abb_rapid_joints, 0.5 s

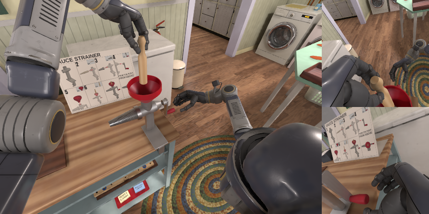R joints 73 45 -47 59 99 -83 -12, 495 -377 81, 3 88 -47, 100 -4 0, 44, tips 15 17 124, 21 76 125, 4 76 125, -12 77 122, -28 79 109. L joints -28 103 -16 26 48 -96 -4, 502 -204 408, -28 -17 -94, -51 86 0, 9, tips 15 -34 124, 24 -61 125, 6 -57 125, -10 -43 56, -22 -41 51. Torso joints 550. Base. Camera 95 -35 595, 61 -36 -71, -51 -86 0
T_ROB_R: MoveAbsJ [73.2,44.9,-47.3,59.1,98.9,-83.3,-11.6], vmax, fine, tool0;
T_ROB_R: g_MoveTo 44.1;
T_ROB_R: Set_thumb [15.1,17.4,124.2];
T_ROB_R: Set_index [21.3,76.5,125.5];
T_ROB_R: Set_middle [4.0,76.5,125.5];
T_ROB_R: Set_ring [-12.4,77.1,121.9];
T_ROB_R: Set_little [-28.0,78.8,109.0];
T_ROB_L: MoveAbsJ [-28.5,102.6,-16.1,26.3,48.1,-95.5,-4.5], vmax, fine, tool0;
T_ROB_L: g_MoveTo 9.4;
T_ROB_L: Set_thumb [15.4,-34.5,123.8];
T_ROB_L: Set_index [23.7,-60.5,125.4];
T_ROB_L: Set_middle [6.3,-57.2,124.5];
T_ROB_L: Set_ring [-10.2,-42.7,55.8];
T_ROB_L: Set_little [-21.8,-41.4,50.9];
Set_torso [550.2];
Set_base [0.0,0.0,0.0];

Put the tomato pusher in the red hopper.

T_ROB_R: g_MoveTo 44.5;
T_ROB_R: Set_thumb [15.2,17.1,124.2];
T_ROB_R: Set_index [21.2,76.6,125.5];
T_ROB_R: Set_middle [4.1,76.8,125.4];
T_ROB_R: Set_ring [-12.4,77.2,121.9];
T_ROB_R: Set_little [-27.9,79.0,109.0];
T_ROB_L: MoveAbsJ [-26.5,93.6,-15.2,39.2,48.3,-95.8,-2.0], vmax, fine, tool0;
T_ROB_L: g_MoveTo 0.0;
T_ROB_L: Set_thumb [17.4,-54.9,116.0];
T_ROB_L: Set_index [21.3,-47.4,120.5];
T_ROB_L: Set_middle [6.0,-50.1,121.4];
T_ROB_L: Set_ring [-10.6,-42.2,56.2];
T_ROB_L: Set_little [-21.1,-40.6,51.7];
